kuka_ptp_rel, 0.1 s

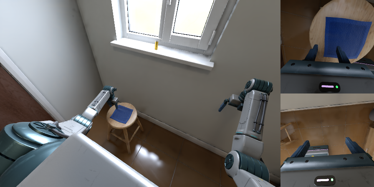R joints 48 0 68 0 -116 0, 725 -239 784, 0 0 -100, 0 -100 0, 110. L joints 22 32 55 32 -82 -10, 556 572 524, 0 -4 -100, 13 -99 4, 56. Torso joints 615. Camera 125 42 1329, 62 35 -70, 50 -87 0

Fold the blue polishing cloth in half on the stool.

L: PTP_REL {A1 0.56, A2 -0.41, A3 -1.67, A4 -0.39, A5 1.04, A6 -0.60}
L: GRIP(32.0)
